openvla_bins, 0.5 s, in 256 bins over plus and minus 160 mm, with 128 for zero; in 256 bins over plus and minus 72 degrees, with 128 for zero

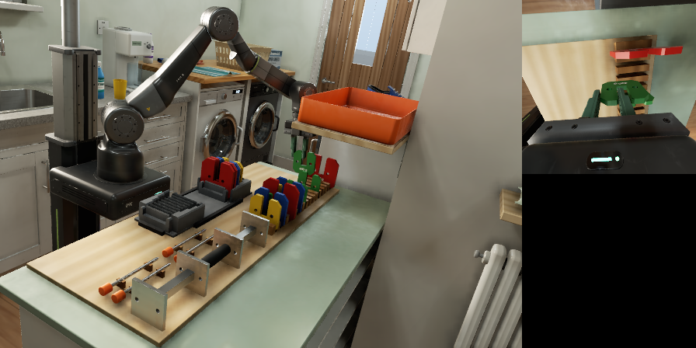R 139 -73 1514, -5 95 30, 88 18 -45, 31. Base. Camera 573, 14 -93 -35

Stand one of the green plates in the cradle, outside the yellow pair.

48 117 90 130 127 132 51 128 128 128
